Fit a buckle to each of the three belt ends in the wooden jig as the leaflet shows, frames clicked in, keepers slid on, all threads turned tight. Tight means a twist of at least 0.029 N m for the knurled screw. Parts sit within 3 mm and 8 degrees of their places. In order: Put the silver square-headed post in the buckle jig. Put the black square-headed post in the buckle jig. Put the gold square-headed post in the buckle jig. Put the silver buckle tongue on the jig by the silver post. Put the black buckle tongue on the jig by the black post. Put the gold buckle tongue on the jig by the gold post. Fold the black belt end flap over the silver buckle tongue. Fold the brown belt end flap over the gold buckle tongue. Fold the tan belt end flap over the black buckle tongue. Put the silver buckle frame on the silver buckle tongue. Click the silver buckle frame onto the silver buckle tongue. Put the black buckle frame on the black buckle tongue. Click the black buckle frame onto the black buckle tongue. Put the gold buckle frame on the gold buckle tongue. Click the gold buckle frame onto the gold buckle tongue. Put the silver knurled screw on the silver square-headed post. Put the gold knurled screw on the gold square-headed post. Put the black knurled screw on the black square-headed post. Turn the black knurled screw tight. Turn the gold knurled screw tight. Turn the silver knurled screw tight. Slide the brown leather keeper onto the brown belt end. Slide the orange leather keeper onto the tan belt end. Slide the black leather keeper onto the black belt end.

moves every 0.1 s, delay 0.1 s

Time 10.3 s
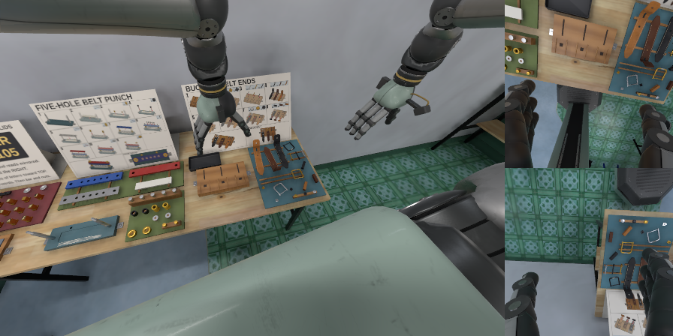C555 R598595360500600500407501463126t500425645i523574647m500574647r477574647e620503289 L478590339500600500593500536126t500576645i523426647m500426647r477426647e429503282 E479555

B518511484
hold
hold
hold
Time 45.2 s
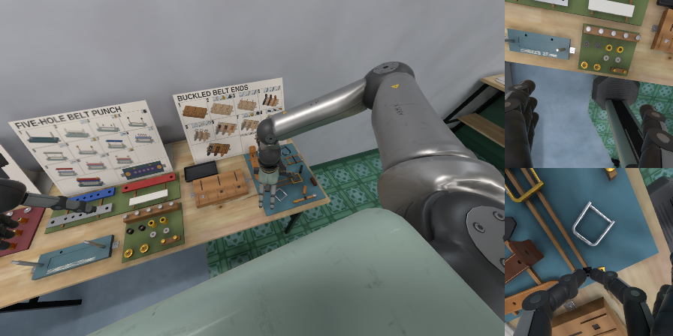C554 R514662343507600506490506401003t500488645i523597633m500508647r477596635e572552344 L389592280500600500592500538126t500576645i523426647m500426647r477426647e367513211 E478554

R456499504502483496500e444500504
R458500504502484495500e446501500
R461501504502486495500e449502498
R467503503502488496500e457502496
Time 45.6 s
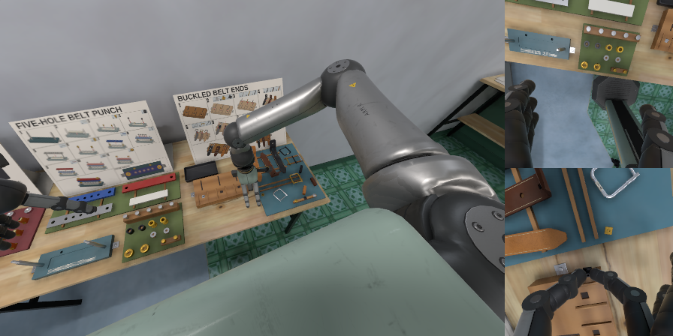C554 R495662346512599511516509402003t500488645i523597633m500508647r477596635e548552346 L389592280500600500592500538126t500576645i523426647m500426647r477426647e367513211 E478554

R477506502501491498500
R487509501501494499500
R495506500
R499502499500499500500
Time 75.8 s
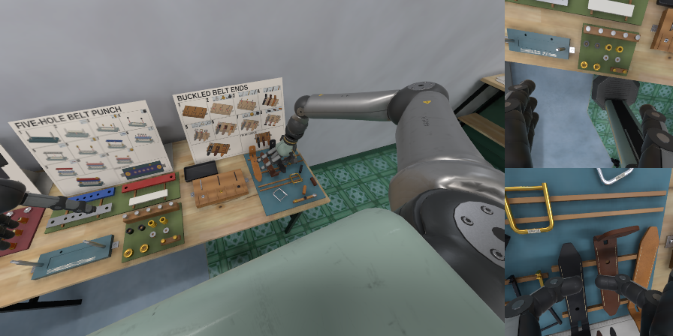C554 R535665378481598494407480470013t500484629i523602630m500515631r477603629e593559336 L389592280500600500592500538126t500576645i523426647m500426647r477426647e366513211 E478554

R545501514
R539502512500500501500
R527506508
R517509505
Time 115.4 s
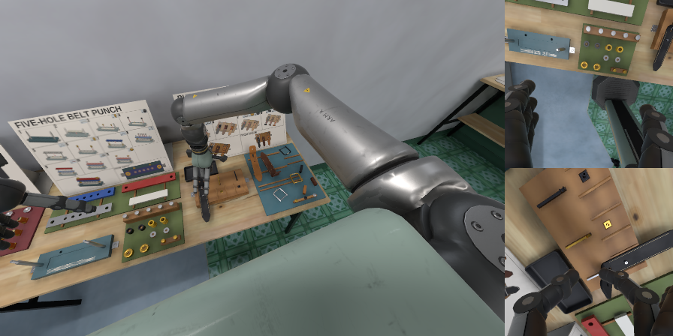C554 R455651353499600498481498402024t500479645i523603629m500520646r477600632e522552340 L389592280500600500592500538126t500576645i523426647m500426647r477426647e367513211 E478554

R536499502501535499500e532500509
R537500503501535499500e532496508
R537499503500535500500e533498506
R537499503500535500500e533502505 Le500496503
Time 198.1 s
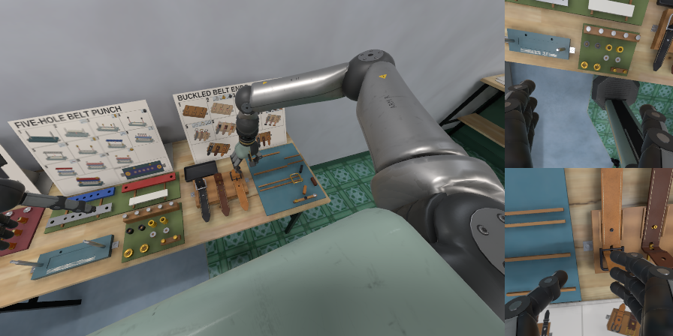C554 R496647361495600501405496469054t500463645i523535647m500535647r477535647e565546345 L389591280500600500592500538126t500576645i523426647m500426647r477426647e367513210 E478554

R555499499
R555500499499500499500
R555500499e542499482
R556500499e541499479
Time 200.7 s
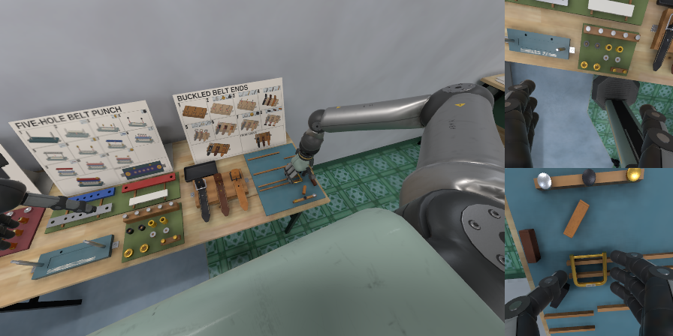C554 R552669361498600499405498470054t500463645i523535647m500535647r477535647e605556329 L389592281500600500592500538126t500576645i523426647m500426647r477426647e366513211 E478554

R501505498
hold
hold
R500499499
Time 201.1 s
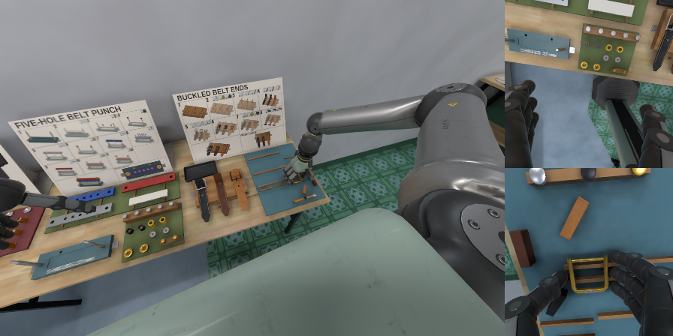C554 R552672361498600499405498470054t500463645i523535647m500535647r477535647e604557329 L389592280500600500592500538126t500576645i523426647m500426647r477426647e366513211 E478554

Rt500502500i500498500m500498500r500498500
Rt500505500i500495500m500495500r500495500
hold
Rt500505500i500494500m500495500r500495500
Rt500501500i500494500m500499500r500495500
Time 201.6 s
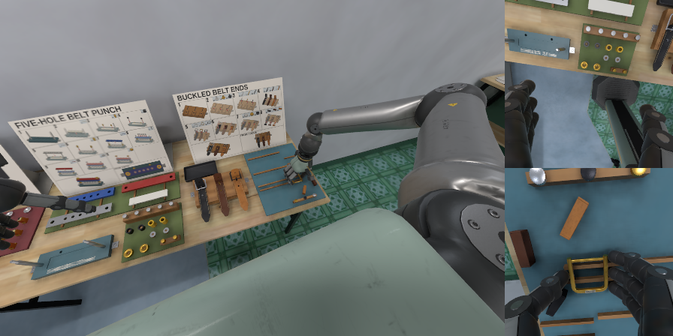C554 R552672361498600499405498470048t500466645i523532647m500532647r477532647e604557329 L389592280500600500592500538126t500576645i523426647m500426647r477426647e367513211 E478554

Ri500499500r500495500
Rr500499500
Rt500505499i500498499m500498500
Rt500508498i500495498m500496499r500498499
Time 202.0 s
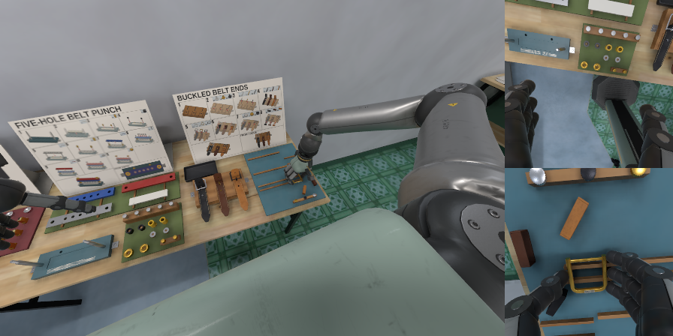C554 R552672361498600499405498470048t500465645i523530647m500531647r477529647e604556329 L389592280500600500592500538126t500576645i523426647m500426647r477426647e367513211 E478554

Rt500511498i500494499m500495499r500496499
hold
R500498499r500496499
R500496499t500509498i500494499
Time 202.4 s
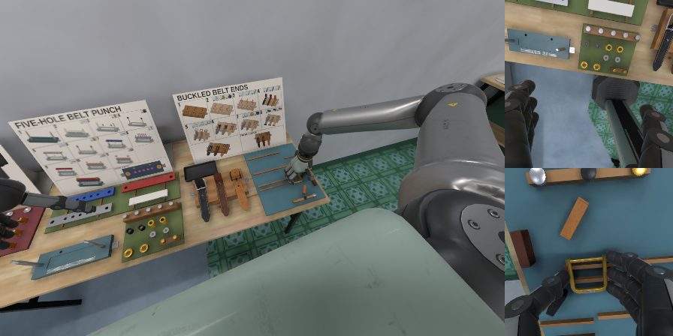C554 R552672361498600499405498470045t500467645i523530647m500530647r477529647e604557329 L389592280500600500592500538126t500576645i523426647m500426647r477426647e366513211 E478554

R500492499
R500488499
R500480500
R499471500
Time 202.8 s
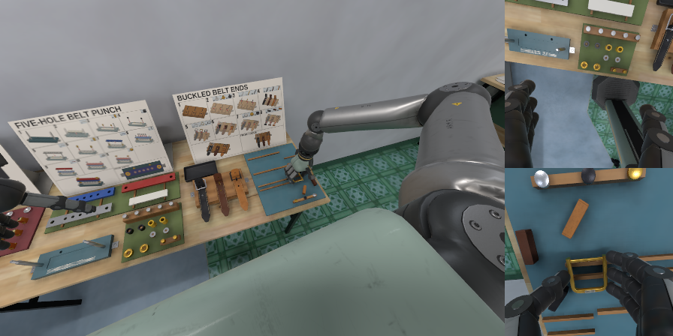C554 R552669361498600499405498470045t500467645i523530647m500530647r477529647e605555328 L389592280500600500592500538126t500576645i523426647m500426647r477426647e366513211 E478554

R492463499
R483459498
R469467497e484486512
R458478497e471488520
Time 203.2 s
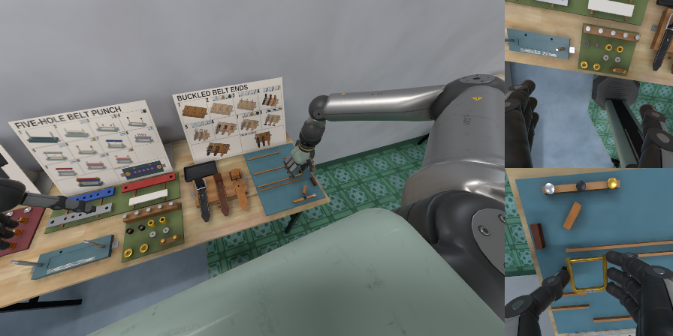C554 R548654361498600499405497470045t500467645i523530647m500530647r477529647e606551327 L389592280500600500592500538126t500576645i523426647m500426647r477426647e366513211 E478554

R452490497e462494524
R449496497e458496524
R450499496
R450499496
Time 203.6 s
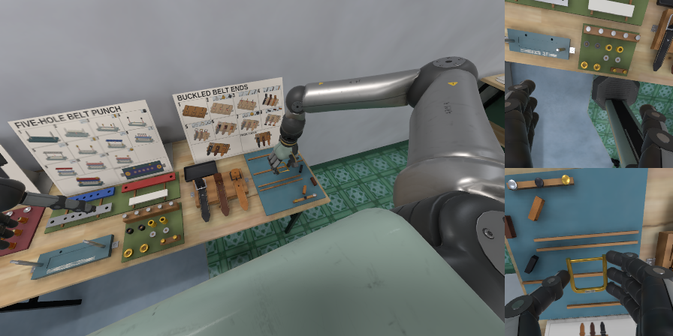C554 R528649360498600499405498470045t500467645i523530647m500530647r477529647e592547336 L389592281500600500592500538126t500576645i523426647m500426647r477426647e367513211 E478554

R450499495
R450499496
R450500496e453502511
R450499497e451500508
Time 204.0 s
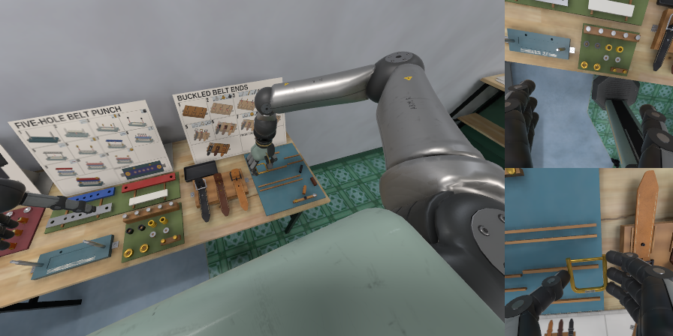C554 R506649358498600499405498470045t500467645i523530647m500530647r477529647e573548343 L389592280500600500592500538126t500576645i523426647m500426647r477426647e367513211 E478554

R450499496e450501505
R450499496
R450499496
R452500497
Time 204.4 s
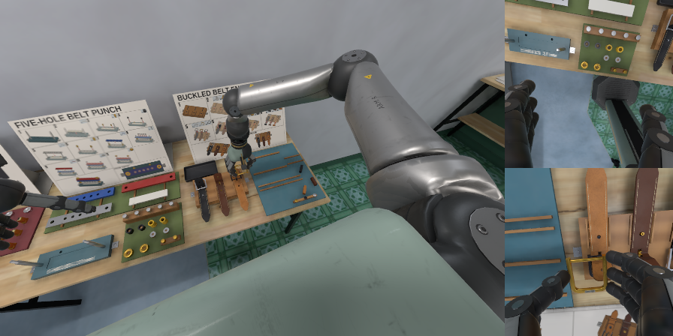C554 R484648356498600499405498470045t500467645i523530647m500530647r477529647e552548346 L389592280500600500592500538126t500576645i523426647m500426647r477426647e367513210 E478554

R458501497
R464503497
R475506498
R485508498
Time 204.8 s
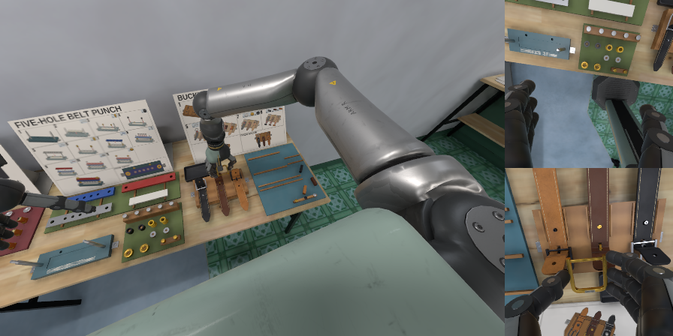C554 R465649355498600498405498470045t500467645i523530647m500530647r477529647e533551343 L389592280500600500592500538126t500576645i523426647m500426647r477426647e367513210 E478554

R494505499
hold
hold
R501499499
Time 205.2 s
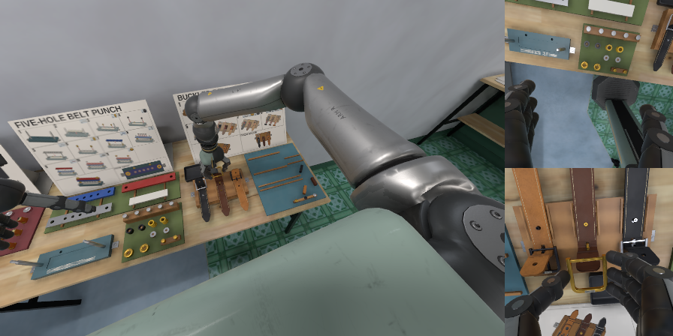C554 R460652355498600499405498470045t500467645i523530647m500530647r477529647e529553342 L389592280500600500592500538126t500576645i523426647m500426647r477426647e367513210 E478554

hold
hold
R502500499
R503499499
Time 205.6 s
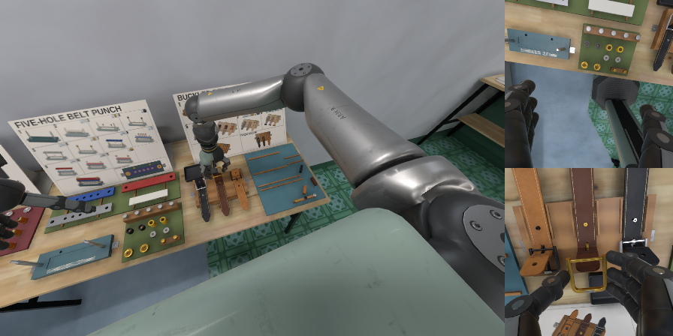C554 R460652355498600499405498470045t500467645i523530647m500530647r477529647e529553342 L389592280500600500592500538126t500576645i523426647m500426647r477426647e367513210 E478554

hold
hold
hold
R500507500501501500500
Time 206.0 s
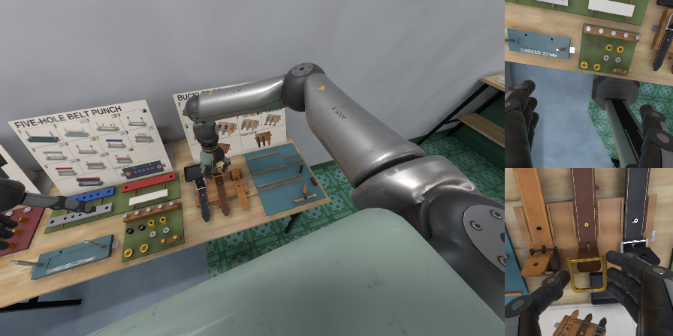C554 R461652355498600499405498470045t500467645i523530647m500530647r477529647e529553342 L389592280500600500592500538126t500576645i523426647m500426647r477426647e367513210 E478554

R500514500501502501500
R500519499e494510499
R501522500499501500500
R501522499498500499500
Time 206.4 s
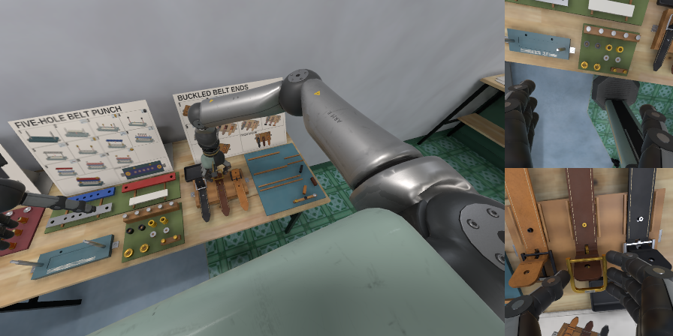C554 R460659355497600499404497471045t500467645i523530647m500530647r477529647e528556342 L389592280500600500592500538126t500576645i523426647m500426647r477426647e367513210 E478554

R502518500
R501513499499500500500
R501509499
hold
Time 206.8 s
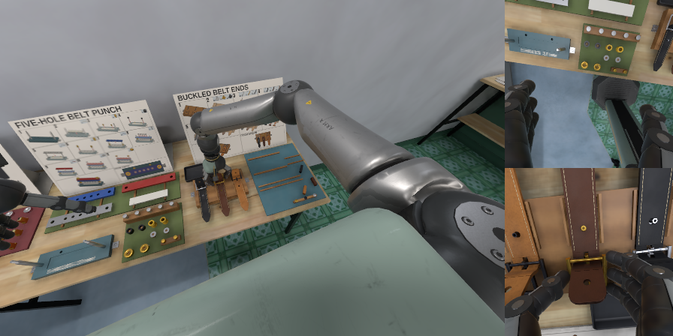C554 R460666355499600497404498472045t500467645i523530647m500530647r477529647e525561341 L389592280500600500592500538126t500576645i523426647m500426647r477426647e367513210 E478554

hold
R501499500
hold
hold
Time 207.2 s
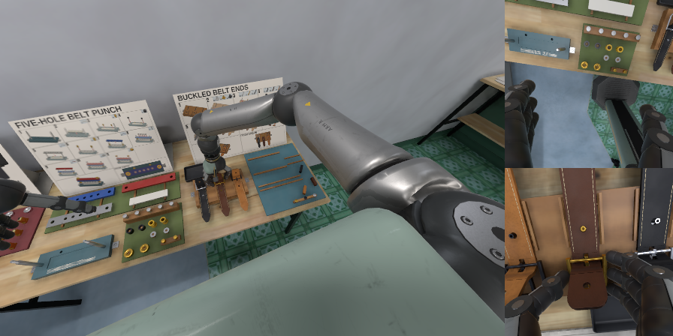C554 R460667355498600497404498472045t500467645i523530647m500530647r477529647e525562340 L389592280500600500592500538126t500576645i523426647m500426647r477426647e367513211 E478554

hold
Rt500507499i500496499m500496499r500497499
Rt500502500i500499500m500499500r500499500
Rt500499500i500501500m500501500r500501500
hold
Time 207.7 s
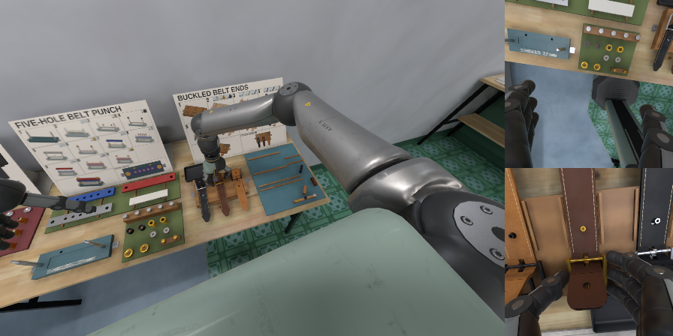C554 R460667355498600497404498472046t500467645i523530647m500531647r477529647e525562340 L389592280500600500592500538126t500576645i523426647m500426647r477426647e367513211 E478554

Rt500499500i500501500m500501500r500501500
Rt500499500i500501500m500501500r500501500
Rt500497500i500503500m500503500r500503500
hold
hold
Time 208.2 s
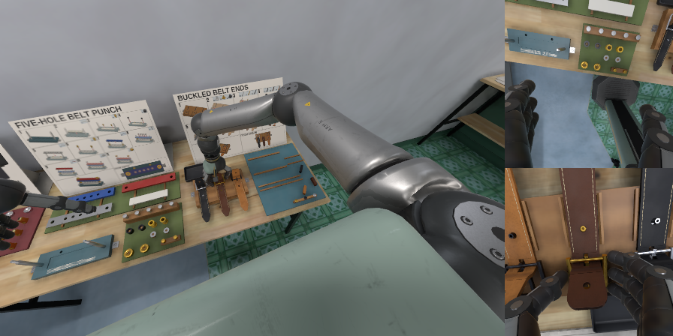C554 R460667355498600497404498472051t500464645i523532647m500533647r477531647e525562340 L389592280500600500592500538126t500576645i523426647m500426647r477426647e367513211 E478554

Rt500499500
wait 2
R503498498502499502500
R504495496505498504500
R503492496
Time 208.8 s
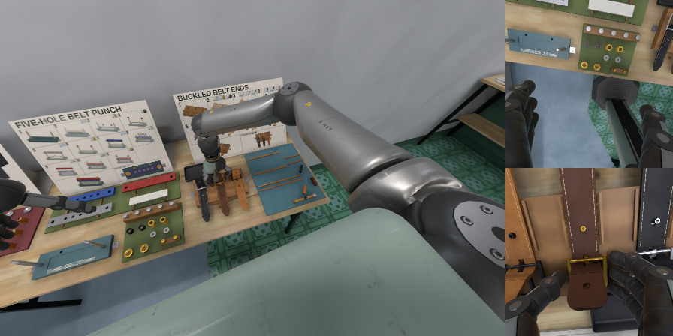C554 R460667355498600498404497471053t500463645i523534647m500534647r477533647e526562341 L389592280500600500592500538126t500576645i523426647m500426647r477426647e367513211 E478554

R502491498
hold
R501498499t500501500i500501500r500502500
hold
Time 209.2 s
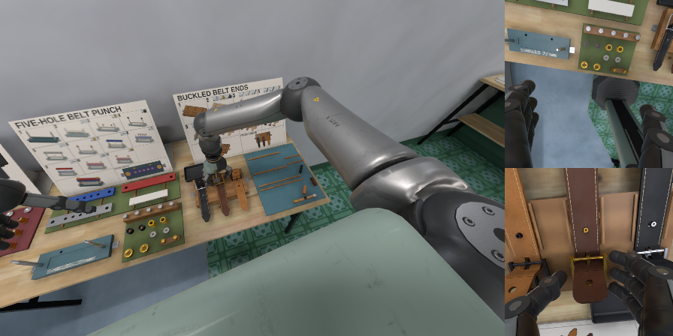C554 R461664354495600501405496470053t500463645i523534647m500534647r477533647e529560342 L389592280500600500592500538126t500576645i523426647m500426647r477426647e367513211 E478554

hold
hold
hold
Rt500504500i500496500m500497500r500496500
Rt500507500i500492500m500493500r500493500
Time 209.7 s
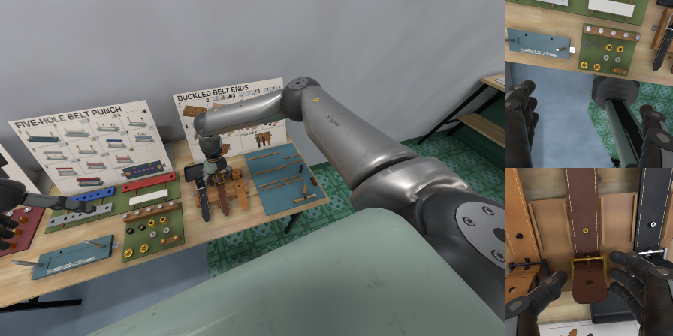C554 R461664354495600501405496470053t500464645i523534647m500534647r477534647e530560342 L389592280500600500592500538126t500576645i523426647m500426647r477426647e367513211 E478554

R500499500t500510500i500489500m500490500r500490500
Rt500505500i500494500m500495500r500495500
R501499499t500505500i500495500m500495500r500495500
Rt500502500i500498500m500499500r500499500
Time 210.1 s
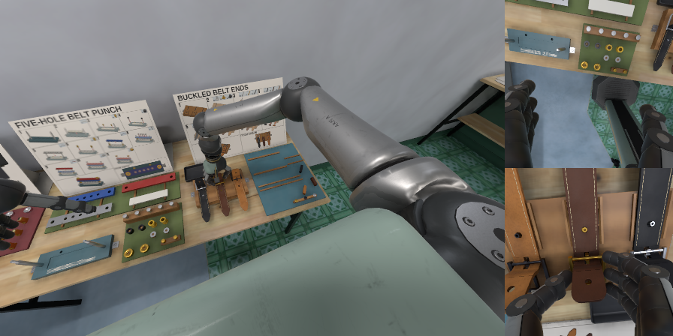C554 R461664354495600501405496470037t500471645i523525647m500526647r477526647e529560342 L389592280500600500592500538126t500576645i523426647m500426647r477426647e367513211 E478554

Rt500505499i500497499m500497500r500498500
Rt500503500i500499500r500498500
Rt500503500i500498500
Rt500505498i500497499m500497499r500497499
Rt500501500i500500499m500499500r500499500
Ri500501500
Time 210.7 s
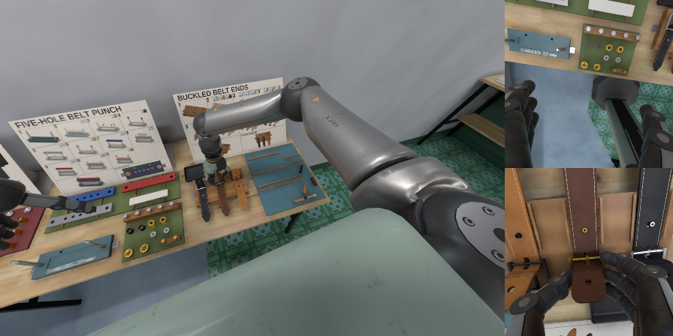C554 R461664354495600501405496470030t500476645i523522647m500523646r477523646e529560342 L389592280500600500592500538126t500576645i523426647m500426647r477426647e367513211 E478554

R501500499
R501501499
Rt500499500
hold
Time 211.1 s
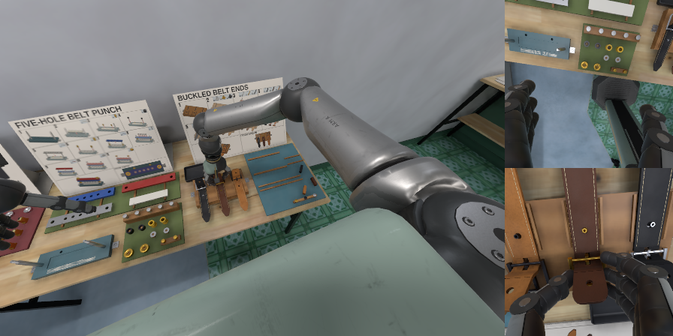C554 R460665354495600501405496470029t500476645i523523647m500523646r477523646e529560342 L389592280500600500592500538126t500576645i523426647m500426647r477426647e367513211 E478554

hold
R502501500
R501503500
R501506499
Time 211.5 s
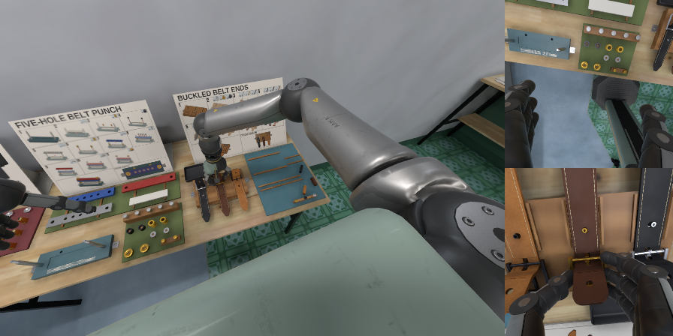C554 R461665354495600501405496470030t500475645i523523647m500523646r477523646e529560342 L389592280500600500592500538126t500576645i523426647m500426647r477426647e367513211 E478554

R501507499
R502508499
Rt500500501
R502508499t500501500m500499500r500499500
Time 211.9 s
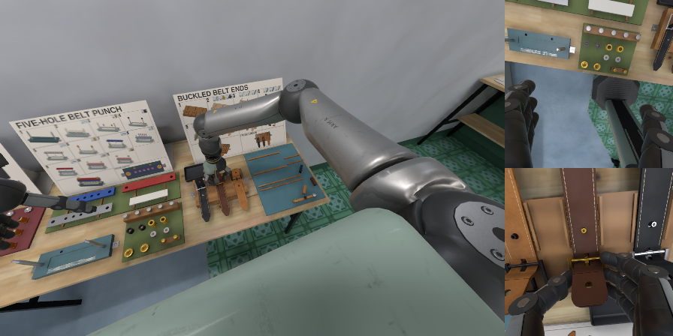C554 R460666355495600501405495470030t500475644i523523646m500523646r477523646e528561342 L389592281500600500592500538126t500576645i523426647m500426647r477426647e367513211 E478554

Rt500505499i500498500m500497499r500497499
Rt500508498i500497500m500496499r500496499
R502509499
hold
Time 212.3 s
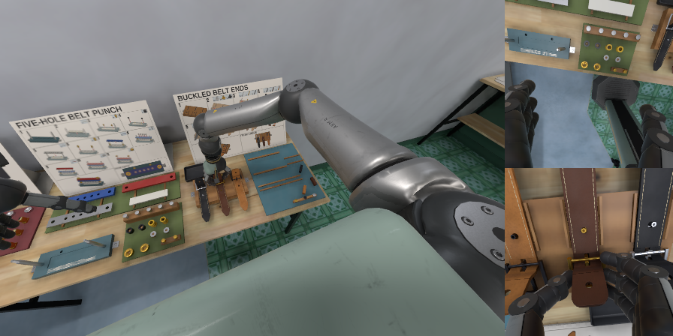C554 R460666355495600501405495470028t500476644i523523646m500521646r477520646e528561342 L389592281500600500592500538126t500576645i523426647m500426647r477426647e367513212 E478554

hold
R502504499i500496500
R502500499t500503500i500498500m500502500r500502500
R501496499t500497501i500502500m500506501r500506501
R501491499t500492501i500505500m500510501r500509501
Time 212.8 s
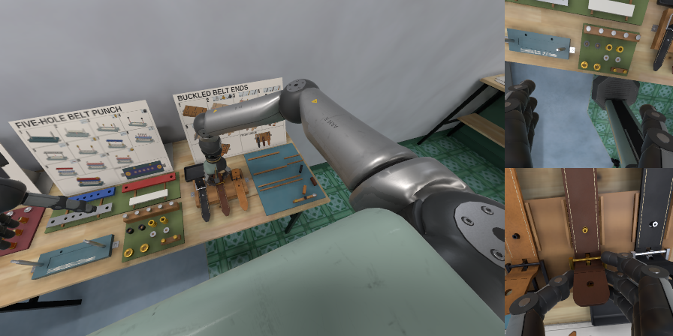C554 R460665355495600501405496470024t500478643i523524646m500519645r477519646e529561342 L389592281500600500592500538126t500576645i523426647m500426647r477426647e367513211 E478554

R501485499t500491501r500508501
R501480499
R501476499r500503500
R500473499
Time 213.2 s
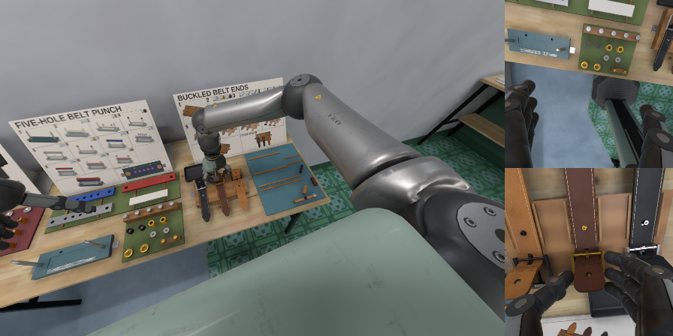C554 R460660354495600501405496470039t500471644i523528646m500528646r477528647e530558342 L389592280500600500592500538126t500576645i523426647m500426647r477426647e367513210 E478554

R493467499
R483464498500500499500e480473494
R470474496500500498500e461476486
R459485495500500498500e450489480
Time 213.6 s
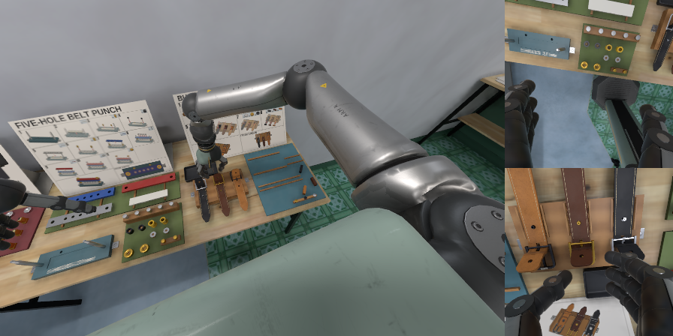C554 R456647354495600501405496470042t500469645i523528646m500529646r477529646e528550342 L389592280500600500592500538126t500576645i523426647m500426647r477426647e367513210 E478554

R457499494499500498500e448505476
R460509495499500498500e447513471
R472520496
R484523497
